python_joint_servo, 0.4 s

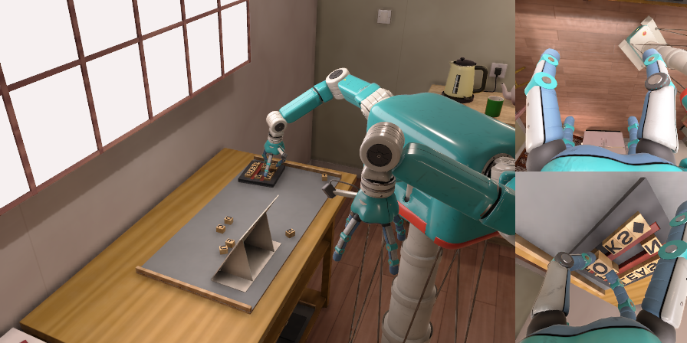R joints -36 84 4 91 74 -59 39, 195 -711 70, -2 -20 -98, 73 -68 12, 22, tips 0 -19 123, 99 0 106, 0 17 124, -98 0 106. L joints 94 68 -59 88 -74 112 -45, 464 318 461, 0 0 -100, 0 -100 0, 126, tips 0 73 123, 73 0 123, 0 -73 123, -73 0 123. Torso joints 529. Base. Camera 941 907 1043, -33 -80 -49, -92 39 -2
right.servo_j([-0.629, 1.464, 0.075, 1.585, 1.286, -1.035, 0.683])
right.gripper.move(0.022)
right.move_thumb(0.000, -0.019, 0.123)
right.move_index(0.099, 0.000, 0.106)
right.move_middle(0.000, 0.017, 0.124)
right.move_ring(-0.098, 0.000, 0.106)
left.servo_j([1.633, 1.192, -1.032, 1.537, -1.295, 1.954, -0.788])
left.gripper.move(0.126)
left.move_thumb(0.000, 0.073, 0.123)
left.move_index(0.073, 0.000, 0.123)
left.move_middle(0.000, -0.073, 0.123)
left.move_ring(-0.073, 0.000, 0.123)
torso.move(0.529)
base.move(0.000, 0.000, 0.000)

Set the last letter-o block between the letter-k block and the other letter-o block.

right.servo_j([-0.651, 1.451, 0.082, 1.615, 1.224, -0.988, 0.720])
right.gripper.move(0.008)
right.move_thumb(0.000, -0.013, 0.120)
right.move_index(0.098, 0.000, 0.107)
right.move_middle(0.000, 0.009, 0.120)
right.move_ring(-0.098, 0.000, 0.107)
